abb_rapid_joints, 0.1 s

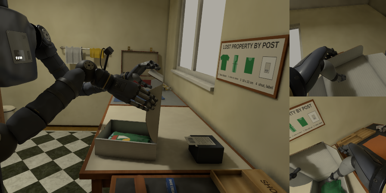R joints 31 24 -41 119 -1 -76 110, 584 -65 272, 53 62 -58, 76 -65 0, 96, tips 15 -12 123, 21 106 124, 4 106 125, -13 107 122, -28 102 103. L joints 21 25 -26 101 -11 3 48, 635 87 331, 79 -54 -28, -27 10 -96, 73, tips 15 -2 125, 21 -91 126, 4 -91 125, -12 -91 122, -27 -91 108. Torso joints 740. Base. Camera 556 -754 442, 5 97 -23, 100 -4 5
T_ROB_R: MoveAbsJ [30.5,24.4,-41.2,119.5,-0.6,-75.8,110.2], vmax, fine, tool0;
T_ROB_R: g_MoveTo 96.0;
T_ROB_R: Set_thumb [14.8,-12.4,122.9];
T_ROB_R: Set_index [21.1,106.0,124.1];
T_ROB_R: Set_middle [3.7,105.9,125.4];
T_ROB_R: Set_ring [-12.7,106.7,121.7];
T_ROB_R: Set_little [-27.6,102.0,103.5];
T_ROB_L: MoveAbsJ [21.1,25.0,-26.0,101.4,-10.6,2.9,48.0], vmax, fine, tool0;
T_ROB_L: g_MoveTo 73.4;
T_ROB_L: Set_thumb [15.2,-2.3,124.6];
T_ROB_L: Set_index [20.6,-90.5,125.6];
T_ROB_L: Set_middle [4.3,-90.9,125.5];
T_ROB_L: Set_ring [-12.0,-91.2,121.7];
T_ROB_L: Set_little [-27.1,-91.5,108.4];
Set_torso [740.3];
Set_base [0.0,0.0,0.0];

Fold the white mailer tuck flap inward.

T_ROB_R: MoveAbsJ [30.6,24.9,-41.1,119.6,0.4,-75.2,109.7], vmax, fine, tool0;
T_ROB_R: g_MoveTo 95.8;
T_ROB_R: Set_thumb [14.9,-12.5,123.1];
T_ROB_R: Set_index [21.0,105.4,124.3];
T_ROB_R: Set_middle [3.8,106.1,125.4];
T_ROB_R: Set_ring [-12.6,106.6,121.7];
T_ROB_R: Set_little [-28.1,104.5,102.0];
T_ROB_L: MoveAbsJ [19.5,26.1,-25.6,105.2,-10.0,0.5,48.4], vmax, fine, tool0;
T_ROB_L: g_MoveTo 81.3;
T_ROB_L: Set_thumb [15.2,1.7,124.6];
T_ROB_L: Set_index [20.6,-95.4,125.5];
T_ROB_L: Set_middle [4.3,-94.9,125.5];
T_ROB_L: Set_ring [-12.0,-95.2,121.7];
T_ROB_L: Set_little [-28.1,-97.8,105.8];
Set_base [0.1,0.0,0.0];
